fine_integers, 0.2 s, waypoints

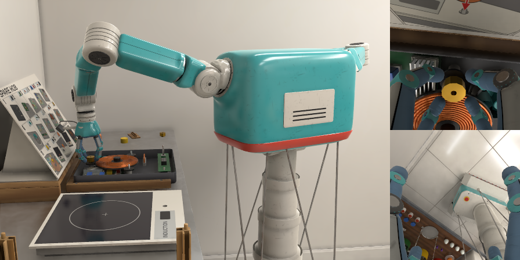R 391 -302 927, -1 1 -100, -93 37 1, 126, tips 0 -73 123, 72 0 123, 0 72 123, -72 0 123. L 288 578 864, 0 -4 -100, 86 51 -2, 38, tips 0 25 123, 26 0 123, 0 -26 123, -26 0 123. Base. Camera -1120 860 1296, 88 -42 -24, -43 -90 0
39115,-30166,92701,17667,-25940,-137,12610,0,-7256,12322,7240,0,12327,0,7238,12328,-7239,0,12327,28753,57829,86410,15391,27187,-564,3758,0,2517,12271,2575,0,12342,0,-2581,12279,-2573,0,12299,0,0,0

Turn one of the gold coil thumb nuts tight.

39102,-30179,92734,17666,-25939,-141,12610,0,-7253,12323,7235,0,12329,0,7235,12329,-7235,0,12329,28753,57912,86382,8356,30108,-435,3715,0,2620,12270,2563,0,12347,0,-2515,12271,-2647,0,12232,-90,0,0
